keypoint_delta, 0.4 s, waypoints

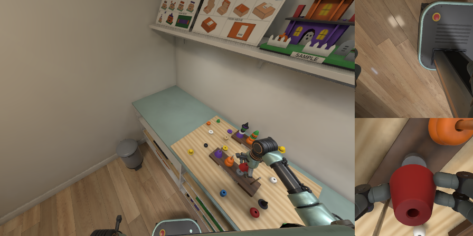R 386 697 277, 0 100 -1, 20 1 98, 42, tips 0 -32 130, 12 28 130, -12 27 131. L -254 808 -21, 0 100 0, 100 0 4, 126, tips 0 75 145, 12 -74 147, -12 -74 147. Base. Camera 1614, 0 71 70, 100 0 0

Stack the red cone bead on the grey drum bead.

R499544500504500516498500487t500505498i500496499m500496498 L500500500499500500499500500 B500500500
